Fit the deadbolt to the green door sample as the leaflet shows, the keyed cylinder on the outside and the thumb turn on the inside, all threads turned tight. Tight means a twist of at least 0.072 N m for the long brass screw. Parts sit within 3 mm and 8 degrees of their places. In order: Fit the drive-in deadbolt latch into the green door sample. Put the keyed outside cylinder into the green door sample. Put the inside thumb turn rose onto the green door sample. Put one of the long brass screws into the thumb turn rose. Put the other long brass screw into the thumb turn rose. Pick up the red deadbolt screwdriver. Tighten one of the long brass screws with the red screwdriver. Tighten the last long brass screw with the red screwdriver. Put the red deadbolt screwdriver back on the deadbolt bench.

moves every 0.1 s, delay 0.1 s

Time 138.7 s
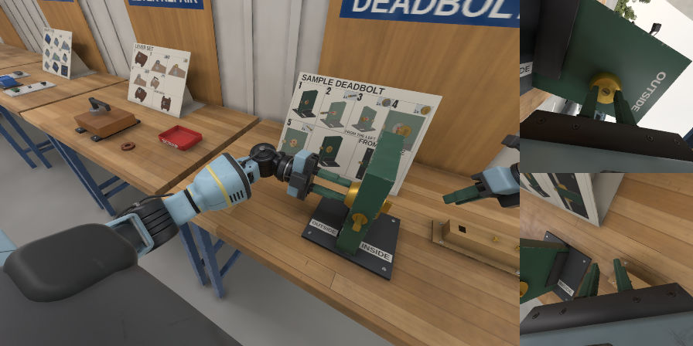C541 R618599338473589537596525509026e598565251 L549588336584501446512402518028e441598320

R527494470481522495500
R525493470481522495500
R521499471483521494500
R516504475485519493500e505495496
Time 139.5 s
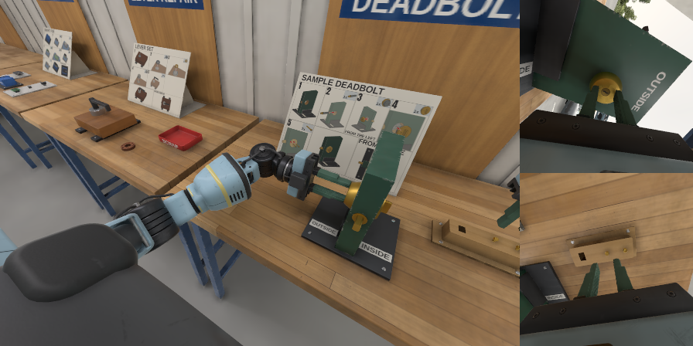C541 R635599318499600502585502447026e602559249 L549588336584501446512402518028e441598320

hold
R500500500500500500500
hold
hold
R501507500
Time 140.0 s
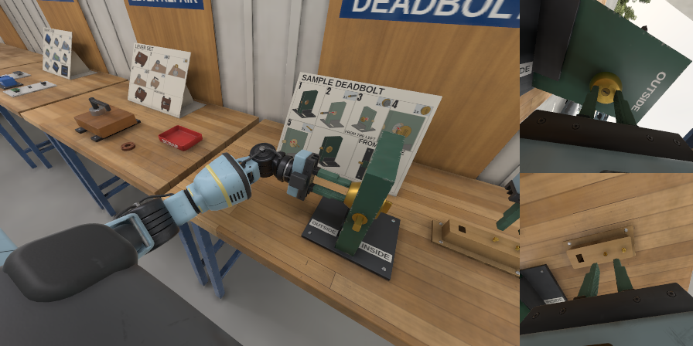C541 R635600318501600501584500446026e602559249 L549588336584501446512402518028e441598320

R501514501
R501520501
R500521501
R500518501
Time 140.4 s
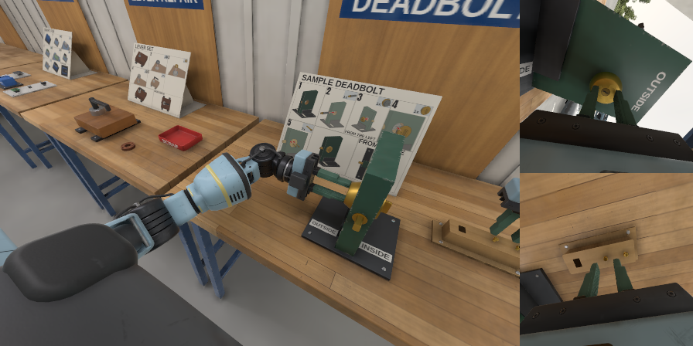C541 R635608318501600501584500446026e601562249 L549588336584501446512402518028e441598320

R500511501
R501505500
R501502500
hold
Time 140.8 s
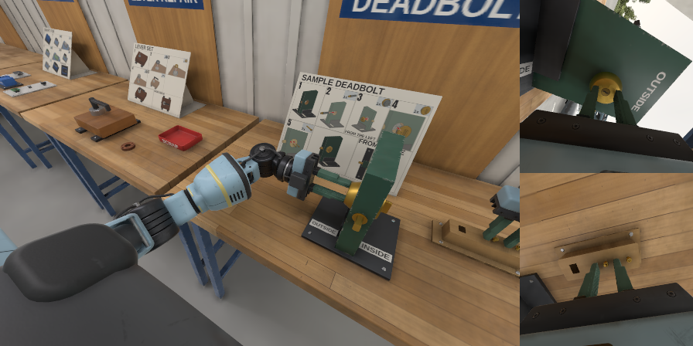C541 R635611319501600501584500446026e600563249 L549588336584501446512402518028e441598320

R500500500
R500500499500500499474
hold
hold
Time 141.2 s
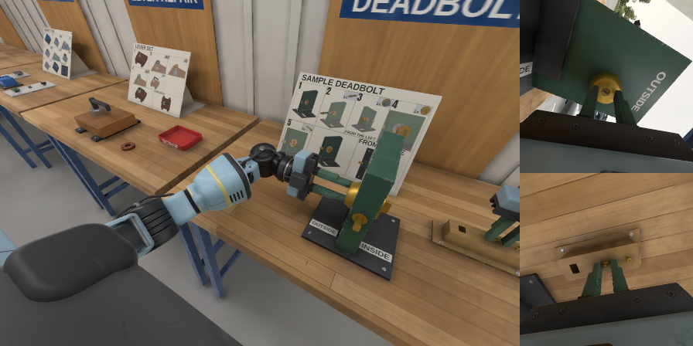C541 R635611319502600501584499446010e601563249 L549588336584501446512402518028e441598320

hold
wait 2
R500493500
R500485501
R501479501
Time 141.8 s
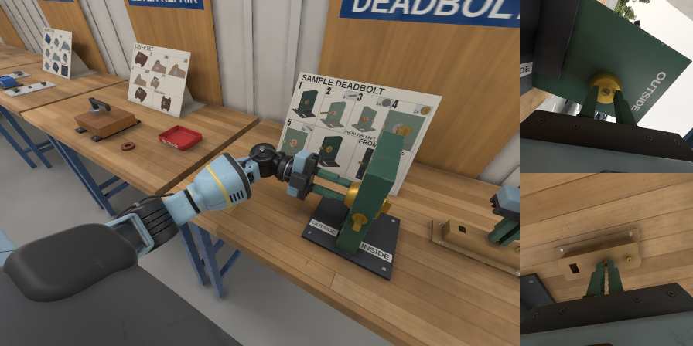C541 R635610319502600501584499446008e601563249 L549588336584501446512402518028e441598320

R500477500500500501500
R500474501502500503500
R499474503505500505500
R496481507510499509500
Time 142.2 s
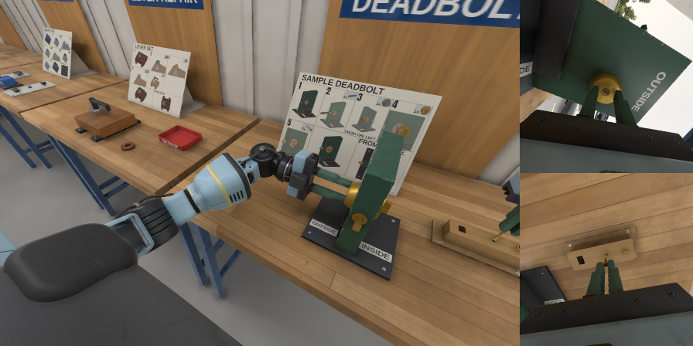C541 R635600319500600502584501446008e601558250 L549588336584501446512402518028e441598320

R494489512516498511500
R492495515519498512500
R490499516520497512500
R488501516520496512500
